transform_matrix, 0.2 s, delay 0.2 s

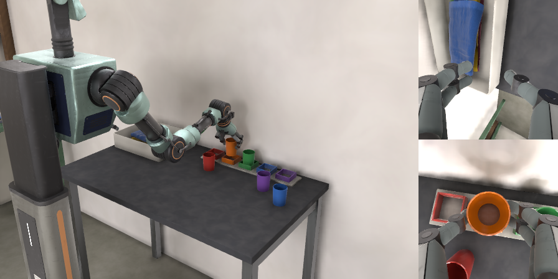R 704 -203 97, 52 11 -85, 21 -98 0, 45, tips 0 -31 146, 12 32 147, -12 30 147. L 468 250 167, 50 -5 -87, -87 0 -50, 46, tips 0 32 145, 12 -31 146, -12 -31 147. Base. Camera -750 -1200 844, 73 56 -38, 61 -79 -1
right matrix: 0.830 0.208 0.518 0.704 0.177 -0.978 0.110 -0.203 0.529 0.001 -0.848 0.097; gripper: 0.045; thumb: 0.000 -0.031 0.146; index: 0.012 0.032 0.147; middle: -0.012 0.030 0.147
left matrix: -0.023 -0.866 0.499 0.468 -0.999 -0.003 -0.050 0.250 0.045 -0.500 -0.865 0.167; gripper: 0.046; thumb: 0.000 0.032 0.145; index: 0.012 -0.031 0.146; middle: -0.012 -0.031 0.147
base: 0.000 0.000 0.000

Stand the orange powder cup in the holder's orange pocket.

right matrix: 0.829 0.208 0.519 0.705 0.177 -0.978 0.109 -0.203 0.530 0.001 -0.848 0.080; gripper: 0.030; thumb: 0.000 -0.022 0.144; index: 0.012 0.024 0.146; middle: -0.012 0.023 0.146
left matrix: -0.023 -0.865 0.500 0.468 -0.999 -0.002 -0.050 0.250 0.044 -0.501 -0.864 0.167; index: 0.012 -0.030 0.147; middle: -0.012 -0.031 0.146
